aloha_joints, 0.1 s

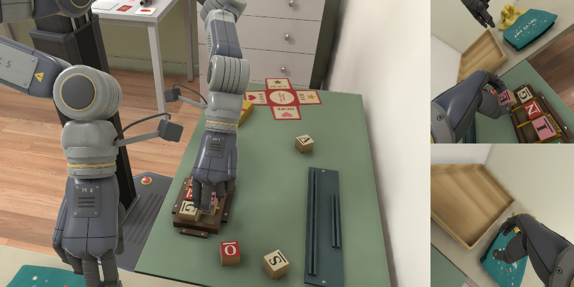R joints 98 98 -104 102 56 -68 86, 363 -573 171, 0 0 -100, 34 -94 0, 42, tips 15 18 125, 23 76 126, 6 75 125, -10 40 66, -21 39 59. L joints -36 70 -67 34 73 -50 -21, 416 -341 86, -1 0 -100, -12 99 0, 30, tips 15 -24 125, 24 -69 125, 7 -69 125, -10 -41 59, -21 -41 53. Torso joints 596. Base. Camera 589 -789 626, -25 72 -65, 95 32 -1
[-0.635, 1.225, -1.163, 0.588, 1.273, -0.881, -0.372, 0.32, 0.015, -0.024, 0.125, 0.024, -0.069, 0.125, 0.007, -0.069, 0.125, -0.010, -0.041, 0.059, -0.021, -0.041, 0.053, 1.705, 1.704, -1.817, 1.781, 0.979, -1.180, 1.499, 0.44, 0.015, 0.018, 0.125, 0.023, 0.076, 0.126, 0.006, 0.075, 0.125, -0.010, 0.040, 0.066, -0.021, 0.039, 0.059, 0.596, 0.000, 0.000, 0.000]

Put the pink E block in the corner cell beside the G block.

[-0.645, 1.212, -1.159, 0.567, 1.271, -0.859, -0.388, 0.17, 0.015, -0.031, 0.123, 0.024, -0.066, 0.125, 0.007, -0.066, 0.124, -0.011, -0.041, 0.059, -0.021, -0.041, 0.053, 1.705, 1.704, -1.817, 1.781, 0.980, -1.180, 1.499, 0.44, 0.015, 0.018, 0.125, 0.023, 0.076, 0.126, 0.006, 0.075, 0.125, -0.010, 0.040, 0.066, -0.022, 0.040, 0.059, 0.596, 0.000, 0.000, 0.000]
